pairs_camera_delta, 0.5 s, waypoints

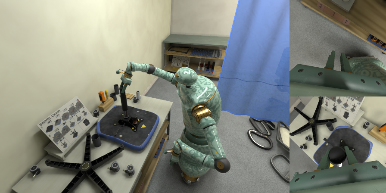R -189 -52 1298, -41 86 31, -44 -49 75, 43. L 209 521 1247, -17 81 55, 13 -54 83, 18. Base. Camera 1745, -5 -82 -57

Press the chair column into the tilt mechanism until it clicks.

R: position x=-1 y=+5 z=+6 rotation rx=+0.2 ry=+0.4 rz=-0.6 grip=+19 | L: position x=-31 y=-19 z=-25 rotation rx=+2.6 ry=-4.0 rz=+3.8 | base forward=+0 left=+0 turn_left=-0.1
